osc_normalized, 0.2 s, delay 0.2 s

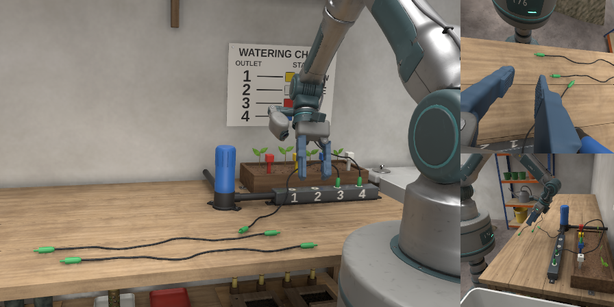R 497 18 138, -53 18 -83, 26 96 4, 42. Base. Camera -401 451 405, 94 -25 -22, -25 -97 3

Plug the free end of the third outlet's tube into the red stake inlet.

[-0.029, 0.197, -0.047, 0.075, 0.159, -0.162, 0.07, 0.000, 0.000, 0.000]
